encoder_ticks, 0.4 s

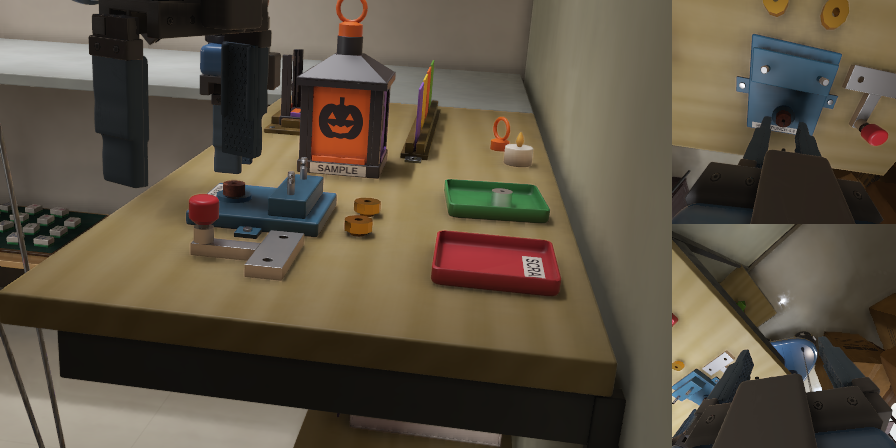R joints -16 26 81 0 -107 16, 570 -80 158, 0 0 -100, 0 -100 0, 94. L joints 2 -14 114 0 -100 22, 348 226 63, 0 0 -100, 42 -91 0, 36. Torso joints 747. Camera 933 -463 280, -52 80 -31, 83 56 5
1871,2348,2969,2048,827,2225,94,2076,1890,3340,2050,913,2303,36,747

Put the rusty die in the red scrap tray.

1871,2348,2969,2048,827,2225,94,2073,1889,3322,2048,932,2305,36,747
